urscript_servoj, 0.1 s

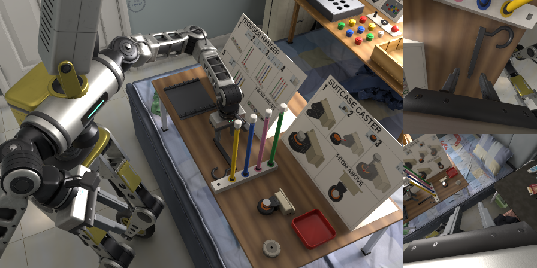R joints 85 70 -29 119 -78 103 23, 376 -278 760, 57 30 -77, 48 -88 1, 38. L joints 51 65 -62 113 -107 93 6, 374 305 387, -6 5 -100, -63 -78 0, 46. Torso joints 396. Base. Camera 681 -559 1455, -27 59 -76, 91 42 0
servoj([1.4896, 1.2206, -0.5081, 2.0745, -1.3628, 1.7952, 0.4009]) # right
rq_move(168) # right
servoj([0.8922, 1.1268, -1.0858, 1.9740, -1.8744, 1.6265, 0.1034]) # left
rq_move(149) # left
set_torso([0.396])
set_base([0.000, 0.000, 0.0000])

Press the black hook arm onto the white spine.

servoj([0.8627, 1.0881, -1.1095, 1.9647, -1.9196, 1.5968, 0.1324]) # left
set_base([0.000, 0.000, 0.0001])
